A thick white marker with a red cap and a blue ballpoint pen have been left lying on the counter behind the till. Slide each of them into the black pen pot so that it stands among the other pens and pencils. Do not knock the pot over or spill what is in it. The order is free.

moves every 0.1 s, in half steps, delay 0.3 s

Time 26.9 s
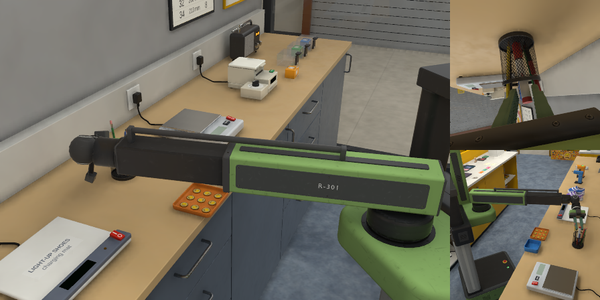C527 R415668582508541591400506506027e434640516

R491418402537502496538
R489436390528502497500
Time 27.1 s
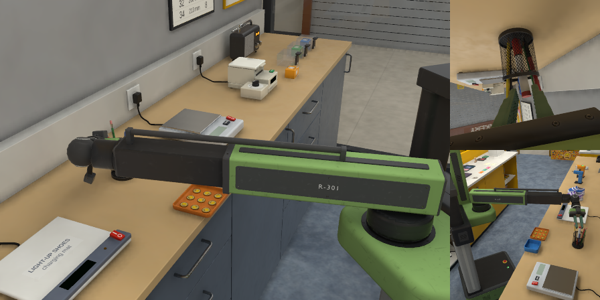C527 R415664579508535593400507506027e434640512

R489456388519502500540
R493476408511500501540
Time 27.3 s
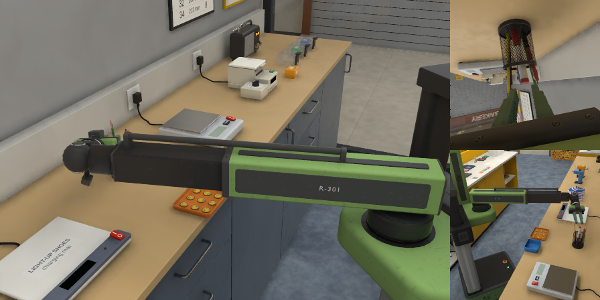C527 R414659575508528596400507506027e433640505

R495488434506500500540
R497496465502500499538
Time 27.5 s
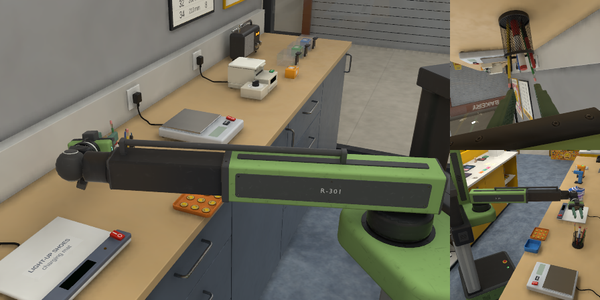C527 R413651564509516598401507508043e432640496

hold
hold
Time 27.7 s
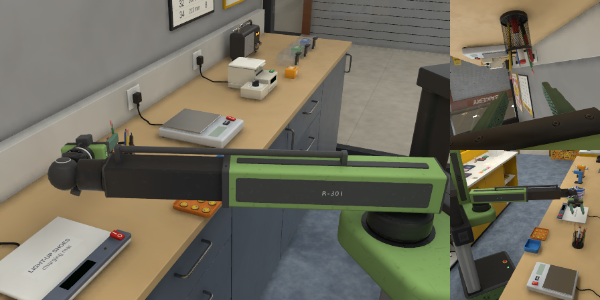C527 R412649555509513599401507508072e431640488

hold
hold
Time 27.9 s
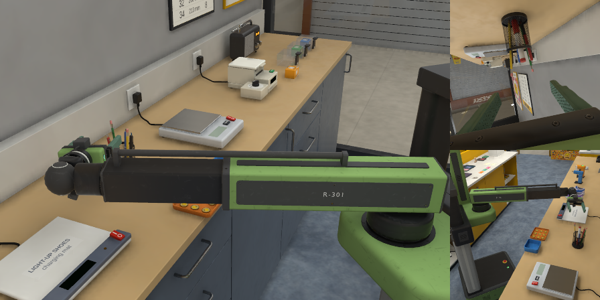C527 R412648551509512599401507508101e431640484

hold
hold
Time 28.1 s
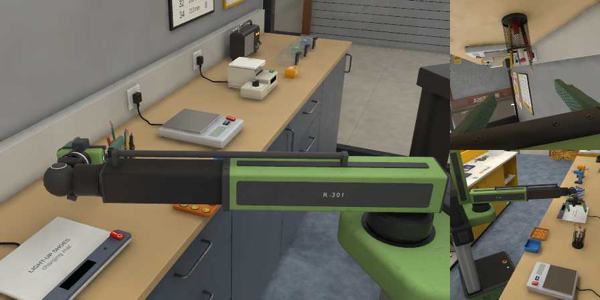C527 R412648551509512599401507508110e431640484

hold
hold
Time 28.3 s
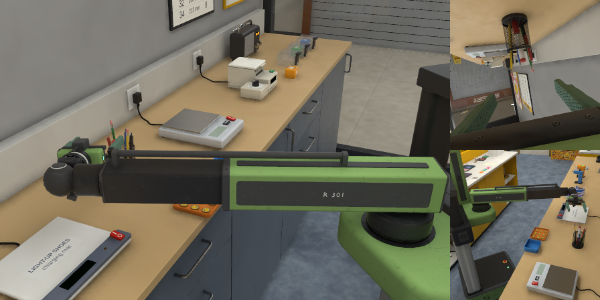C527 R412648551509512599401507508110e431640484

hold
hold
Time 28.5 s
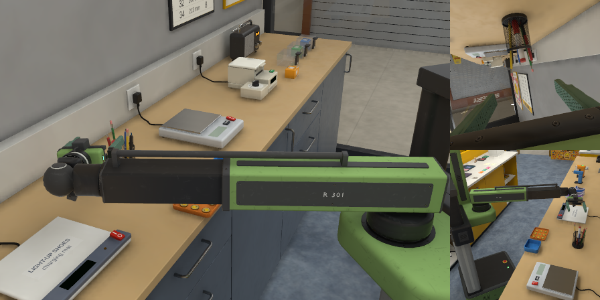C527 R412648551509512599401507508110e431640484

hold
hold
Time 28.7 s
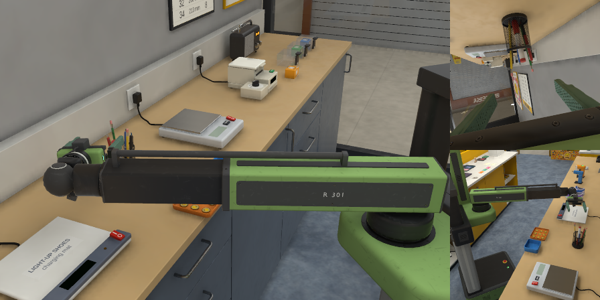C527 R412648551509512599401507508110e431640484

done
